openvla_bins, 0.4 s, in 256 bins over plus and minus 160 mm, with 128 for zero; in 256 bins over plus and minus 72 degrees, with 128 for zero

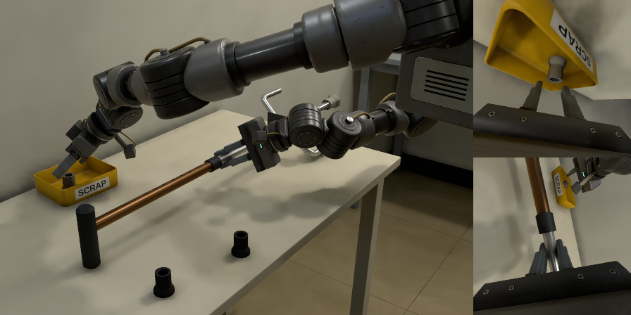R -32 3 1276, -85 34 40, -40 -91 -8, 18. L -387 23 1253, -69 62 36, -10 41 -91, 38. Base. Camera 607, 0 -91 -42

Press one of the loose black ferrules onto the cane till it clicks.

128 128 128 128 128 128 0 139 117 111 132 128 122 112 128 128 128
